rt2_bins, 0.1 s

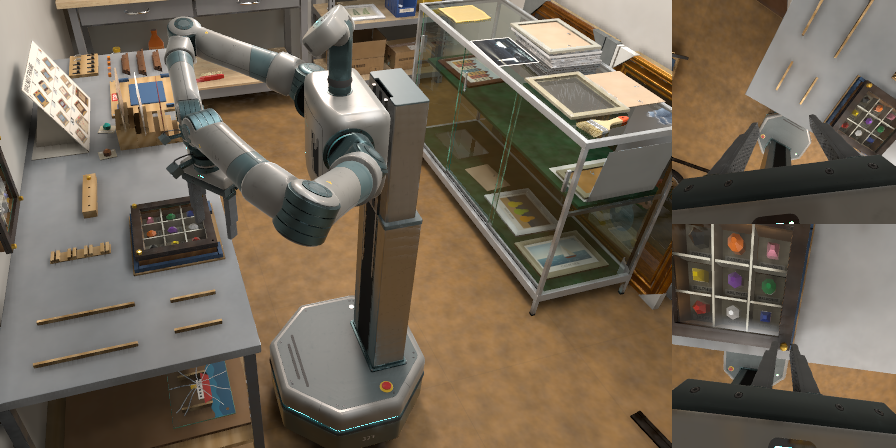R 440 -174 88, 0 0 -100, 1 -100 0, 22. L 436 266 283, 0 0 -100, 64 -77 0, 90. Base. Camera 503 1409 1190, -24 -74 -63, -96 29 2

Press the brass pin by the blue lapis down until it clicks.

0 128 128 128 128 128 128 211 128 128 128 128 128 128 76 128 128 128
